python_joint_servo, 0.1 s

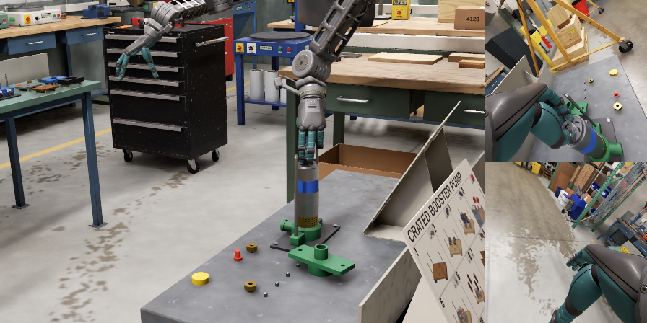R joints 67 44 -79 99 -138 67 -119, 613 -174 291, 0 0 -100, 100 0 0, 96, tips 15 -12 123, 21 106 124, 4 106 125, -13 107 122. L joints 1 111 -56 117 -146 48 -47, 291 630 208, 0 0 -100, -28 -96 0, 15, tips 15 -31 124, 24 -60 126, 6 -62 126, -10 -43 56. Torso joints 470. Base. Camera 773 2032 663, -22 -93 -30, -97 23 -2
right.servo_j([1.177, 0.774, -1.384, 1.729, -2.415, 1.165, -2.077])
right.gripper.move(0.096)
right.move_thumb(0.015, -0.012, 0.123)
right.move_index(0.021, 0.106, 0.124)
right.move_middle(0.004, 0.106, 0.125)
right.move_ring(-0.013, 0.107, 0.122)
left.servo_j([0.020, 1.946, -0.970, 2.048, -2.555, 0.843, -0.813])
left.gripper.move(0.015)
left.move_thumb(0.015, -0.031, 0.124)
left.move_index(0.024, -0.060, 0.126)
left.move_middle(0.006, -0.062, 0.126)
left.move_ring(-0.010, -0.043, 0.056)
torso.move(0.470)
base.move(0.000, 0.000, 0.000)

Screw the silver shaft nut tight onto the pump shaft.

left.servo_j([0.047, 1.827, -0.852, 1.978, -2.263, 1.152, -0.719])
left.gripper.move(0.021)
left.move_thumb(0.015, -0.027, 0.124)
left.move_index(0.024, -0.064, 0.126)
left.move_middle(0.006, -0.066, 0.126)
